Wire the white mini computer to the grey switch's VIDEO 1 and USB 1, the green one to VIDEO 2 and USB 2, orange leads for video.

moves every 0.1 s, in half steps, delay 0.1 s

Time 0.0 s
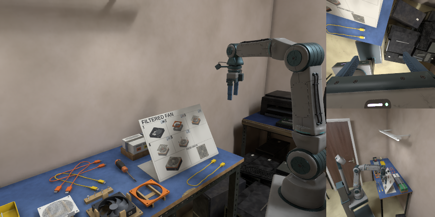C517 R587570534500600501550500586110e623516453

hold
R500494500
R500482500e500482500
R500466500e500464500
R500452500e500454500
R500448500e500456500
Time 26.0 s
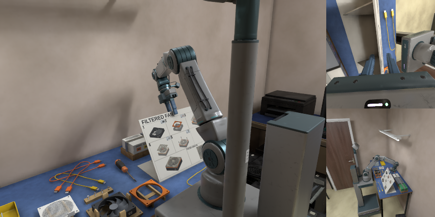C517 R510592530530588462554452431029e517517472

R500500500500500500496
hold
R500500500500500500496
hold
R500500500500500500496
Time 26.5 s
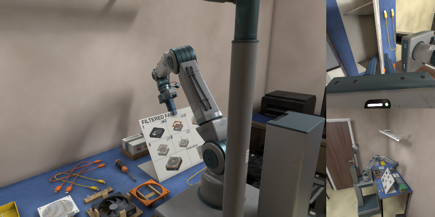C517 R510592530530588462554452431017e517517472

hold
R500500500500500500497
hold
R500500500500500500497
hold
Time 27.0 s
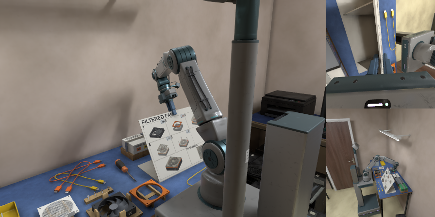C517 R510592530530588462554452431010e517517472

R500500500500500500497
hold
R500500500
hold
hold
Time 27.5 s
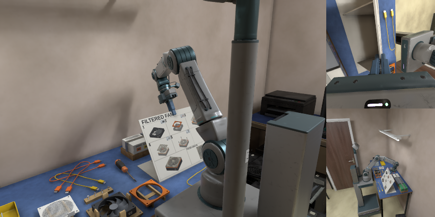C517 R510592530530587462554451432002e516517472

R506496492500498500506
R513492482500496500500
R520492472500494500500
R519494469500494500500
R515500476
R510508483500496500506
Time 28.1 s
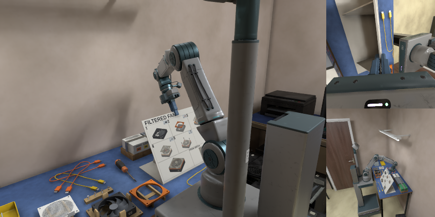C517 R514591525531588463557452433003e519513467

hold
R502502497498500499506
R500498500498500499506
hold
R500498500500500500500
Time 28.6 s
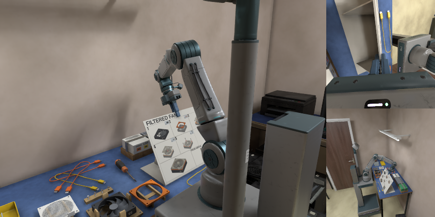C517 R515592523532587464558452435003e520511465

hold
hold
hold
hold
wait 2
R500496500498500499530
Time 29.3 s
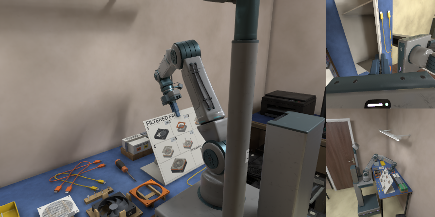C517 R515592523532588464558452434003e520511465

hold
hold
R501502498500500500500
R495488504500500500497
R485464514
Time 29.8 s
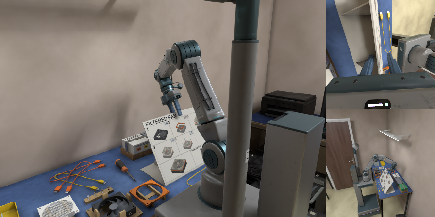C517 R515592523532587463558451434031e520512465

R470444518502494501500
R454434514505484503500
R440442494509466509500
R431464473511448513500
R429484459511438515500
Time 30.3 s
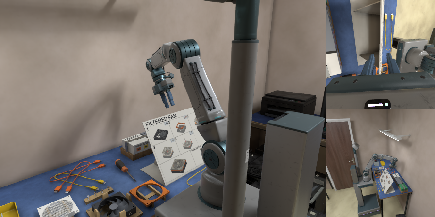C517 R502577524534591476574458447030e518509460

R431494459512436518500
R435496461509434521500
R436496462507434522500
R436496459504434522500
R434496458501434520500
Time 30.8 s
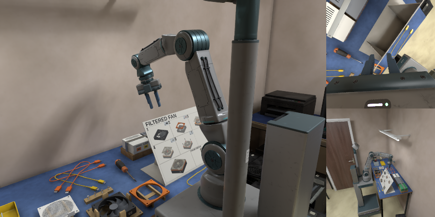C517 R486576514525597500597475493030e523503447

R432494457498434520500
R430494453495434521500
R430494450494438523500
R431496449492444519500
R441496458492456514500
